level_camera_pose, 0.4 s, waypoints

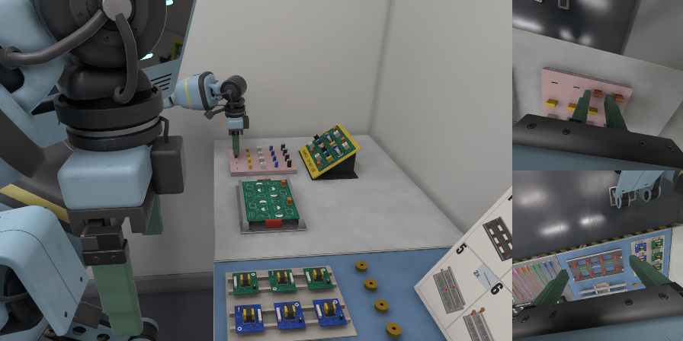R -99 223 250, 0 100 0, -10 0 100, 110. L -65 524 1150, 1 100 0, -10 0 100, 26. Base. Camera 570, 0 47 88, 100 -1 0
R475556312500600500490500600110 L484631538501600500490500600026 B500500500

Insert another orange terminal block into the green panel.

R475556313 L484634538501600500490500600021
